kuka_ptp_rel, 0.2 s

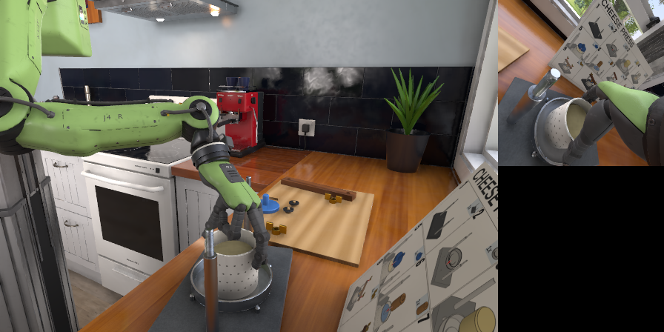R joints -3 36 97 -82 55, 410 -467 102, -18 -11 -98, 59 -81 -2, 96, tips 15 -13 123, 24 106 124, 6 106 125, -10 41 65. Torso joints 940. Base. Camera 323 -895 373, 25 92 -29, 97 -26 1

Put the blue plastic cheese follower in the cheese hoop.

PTP_REL {A1 1.11, A2 0.33, A3 1.18, A4 -4.03, A5 1.99}
